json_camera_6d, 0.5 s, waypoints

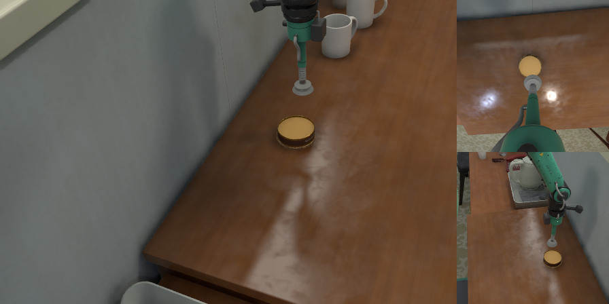R 159 -133 1080, 13 73 67, 42 -65 63, 40. Camera 776, -12 -73 -67
{"arm": {"position": [0.159, -0.133, 1.080], "rotation": [-0.898, -0.200, 0.391, 0.420, -0.652, 0.631], "gripper": 0.040}}

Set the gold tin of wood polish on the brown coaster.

{"done": true}
